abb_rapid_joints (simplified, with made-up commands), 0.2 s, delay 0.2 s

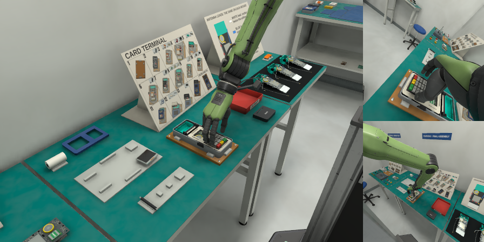R joints -52 50 85 6 49, 171 -452 886, 3 1 -100, 100 3 3, 60, tips 15 9 124, 24 84 126, 7 84 126, -10 40 66. Torso joints 932. Base. Camera 804 -78 1443, -63 -52 -57, -64 77 0
MoveAbsJ [-52.4,50.5,85.5,6.3,49.3], v10, fine, tool0;
g_MoveTo 59.7;
Set_thumb [14.8,9.4,124.5];
Set_index [23.6,84.3,125.8];
Set_middle [6.6,84.0,125.8];
Set_ring [-10.3,40.3,66.0];
Set_torso [932.2];
Set_base [0.0,0.0,0.0];

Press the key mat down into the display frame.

MoveAbsJ [-52.5,50.6,85.7,6.1,49.4], v10, fine, tool0;
g_MoveTo 59.9;
Set_thumb [14.8,9.2,124.5];
Set_index [23.6,84.5,125.8];
Set_middle [6.5,84.1,125.8];
Set_ring [-10.1,40.3,66.9];
Set_torso [923.9];
